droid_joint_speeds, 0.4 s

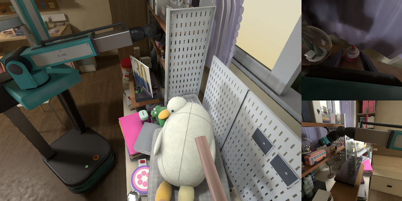R joints -45 97 166 22 -39 -25, 641 690 1143, 43 77 -48, 87 -49 0, 68. Torso joints 665. Camera 1063 -222 1565, -46 59 -66, 81 59 -4

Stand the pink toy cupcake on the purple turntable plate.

[0.00, 0.00, -0.001, 0.00, 0.00, 0.00, 0.74, 0.000]
